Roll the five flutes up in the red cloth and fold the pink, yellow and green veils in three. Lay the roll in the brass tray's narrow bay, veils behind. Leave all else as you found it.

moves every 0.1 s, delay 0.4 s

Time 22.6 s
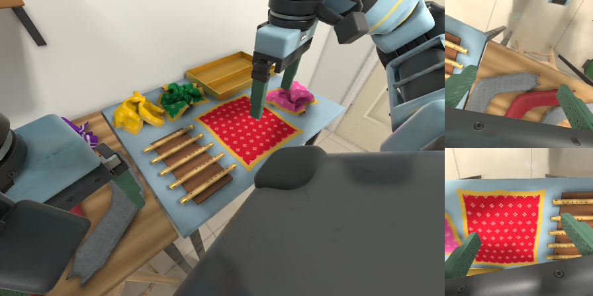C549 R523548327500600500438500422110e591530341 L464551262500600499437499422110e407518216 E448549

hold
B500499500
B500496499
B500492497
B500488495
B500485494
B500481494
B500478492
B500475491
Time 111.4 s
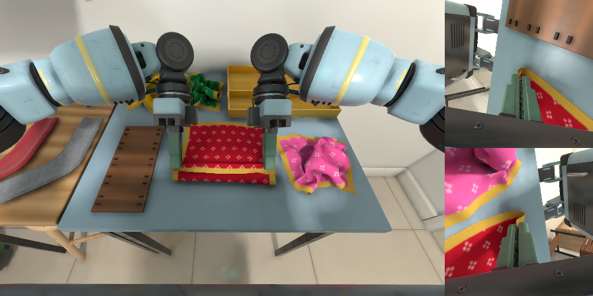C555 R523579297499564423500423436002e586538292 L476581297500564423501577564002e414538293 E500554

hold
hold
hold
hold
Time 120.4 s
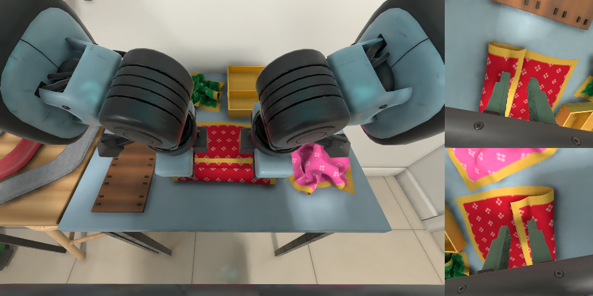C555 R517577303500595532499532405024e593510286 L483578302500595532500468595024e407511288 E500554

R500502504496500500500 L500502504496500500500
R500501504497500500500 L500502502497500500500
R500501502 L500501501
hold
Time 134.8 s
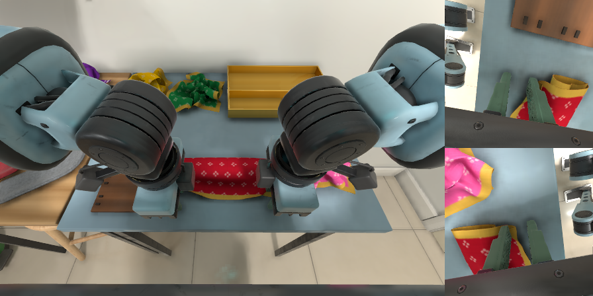C555 R523584283500600503497503400023e600516284 L477586281500600503501497600023e402517288 E500554

R500499495 L500499495
R500497496 L500497496
R500492497 L500492496
R500489497 L500489496
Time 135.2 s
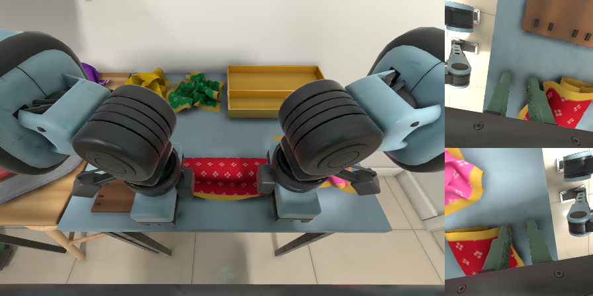C555 R523584280500600501497501400023e600516285 L477586278500600501501499600023e402517288 E500554

R500488497 L500488498
R500490498 L500489498
R500494499 L500494499
hold
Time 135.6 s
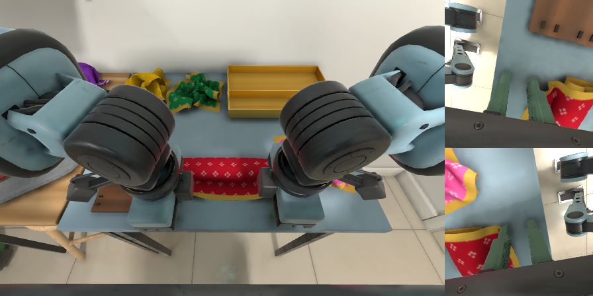C555 R523583279500600500497500400023e600515284 L477584276500600500501500600023e402516288 E500554

hold
R499495509500499500512 L502494509500500500513e500496499
R497490518499498500524 L504489518499500499524e501494498
R495492522499498500500 L507491523
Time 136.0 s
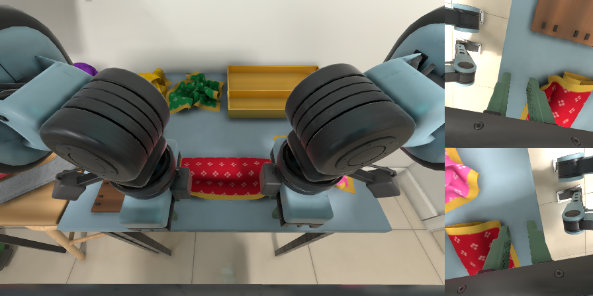C555 R523579278500600500497500400023e600513284 L477580275500600500501500600023e402514287 E500554

R493496524500499500518 L508496525500500500517
R492499526e491499504 L509499527
R491500526500500500511 L510499528500500500511
R491500523 L509500526
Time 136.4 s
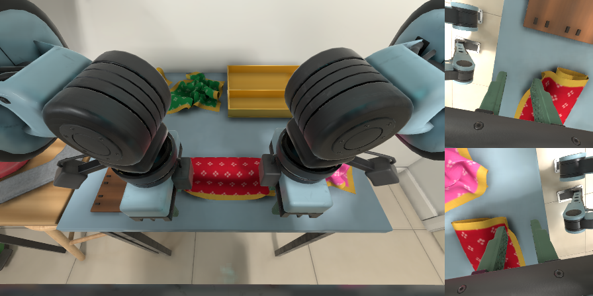C555 R523576281500600500498500400040e600513284 L478578279500600500501500600041e402513287 E500554

R492500519501500500503 L508500522
R495501513 L505501514501500500503
R497503507 L503503507
R498507504 L502507503
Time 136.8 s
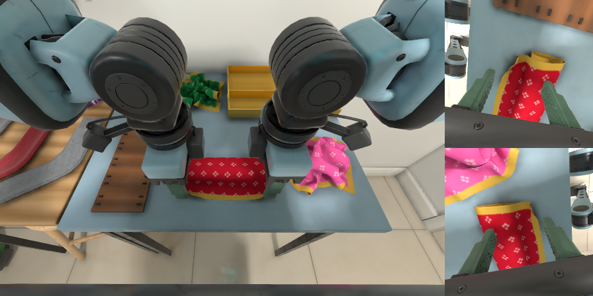C555 R519575292500600499499499400069e597513285 L482577291500600499501501600070e405514288 E500554

R499510503 L501510502
R499510502 L500510502e501503501
R499508500 L500508501e499500500
R500504500 L501504500
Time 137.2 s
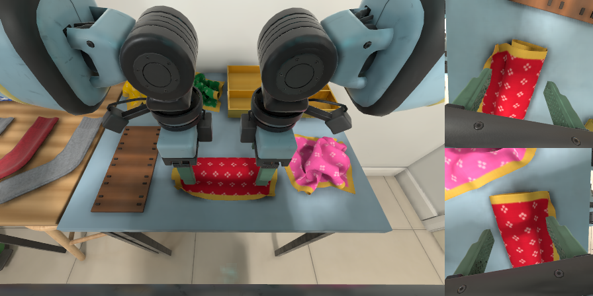C555 R517576298500600500499500400072e594514287 L484577297500600499501501600072e408515290 E500554

L501501500
hold
hold
R500504500 L499503500
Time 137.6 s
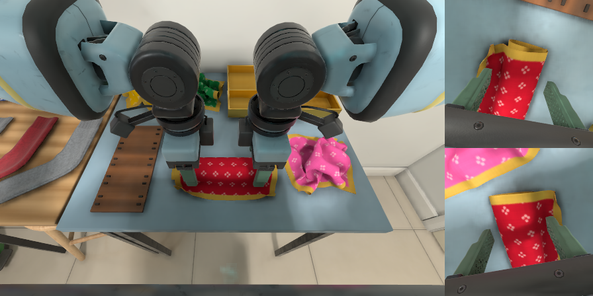C555 R517580299500600500499500400072e593516288 L485581298500600500501500600072e408516290 E500554

R500507500 L499506500
R500508500 L500509500
R500508500 L500509500
R500507499 L500508500
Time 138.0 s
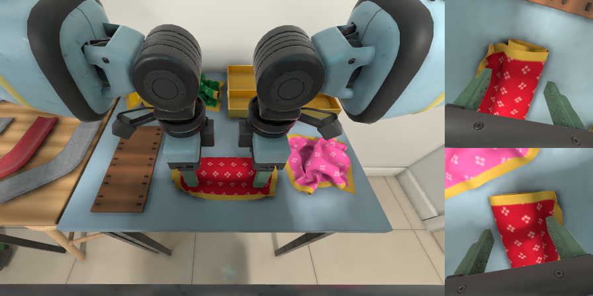C555 R517580299500600500499500400072e593516288 L485582298500600500501500600072e409516290 E500554

R500505500e500499500 L500505501
R499503500 L500502500
hold
L500500500
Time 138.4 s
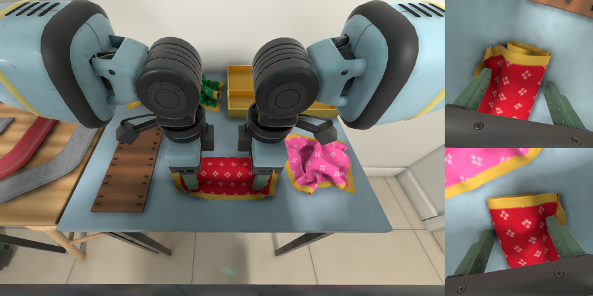C555 R517584299501600500499500400072e593518288 L485585298500600500501500600072e409518291 E500554

R501500500499500500493 L500500500500500500493
hold
hold
hold
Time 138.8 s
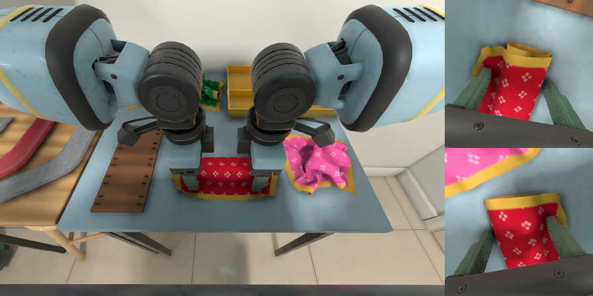C555 R517585299500600500499500400072e593518288 L485586298500600500501500600072e409519291 E500554

hold
hold
hold
hold
